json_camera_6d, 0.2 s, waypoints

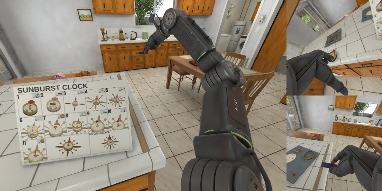R 10 -227 618, -55 73 41, -6 -52 85, 1, tips 11 29 104, 14 50 106, 6 37 54, -8 34 49, -17 32 46. L -551 202 20, 0 85 52, 75 34 -56, 81, tips 13 10 103, 18 -89 104, 3 -90 105, -11 -90 102, -24 -88 86. Base. Head -49 31. Camera 469, 0 -85 -53
{"right": {"position": [0.010, -0.227, 0.618], "rotation": [-0.835, -0.441, -0.330, -0.059, -0.524, 0.849], "gripper": 0.001, "thumb": [0.011, 0.029, 0.104], "index": [0.014, 0.050, 0.106], "middle": [0.006, 0.037, 0.054], "ring": [-0.008, 0.034, 0.049], "little": [-0.017, 0.032, 0.046]}, "left": {"position": [-0.551, 0.202, 0.020], "rotation": [0.658, -0.395, 0.641, 0.753, 0.342, -0.562], "gripper": 0.081, "thumb": [0.013, 0.010, 0.103], "index": [0.018, -0.089, 0.104], "middle": [0.003, -0.090, 0.105], "ring": [-0.011, -0.090, 0.102], "little": [-0.024, -0.088, 0.086]}, "base": [0.000, 0.000, 0.000], "head": [-0.851, 0.549]}

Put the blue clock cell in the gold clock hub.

{"right": {"position": [0.006, -0.228, 0.617], "rotation": [-0.837, -0.437, -0.328, -0.058, -0.525, 0.849], "gripper": 0.000, "thumb": [0.014, 0.044, 0.099], "index": [0.016, 0.034, 0.100], "middle": [0.005, 0.037, 0.054], "ring": [-0.008, 0.034, 0.050], "little": [-0.017, 0.032, 0.046]}, "left": {"position": [-0.555, 0.204, 0.020], "rotation": [0.658, -0.398, 0.639, 0.753, 0.341, -0.563], "gripper": 0.081, "thumb": [0.013, 0.010, 0.103], "index": [0.018, -0.089, 0.104], "middle": [0.003, -0.090, 0.105], "ring": [-0.011, -0.090, 0.102], "little": [-0.024, -0.088, 0.086]}, "base": [0.026, 0.040, 0.040], "head": [-0.848, 0.549]}
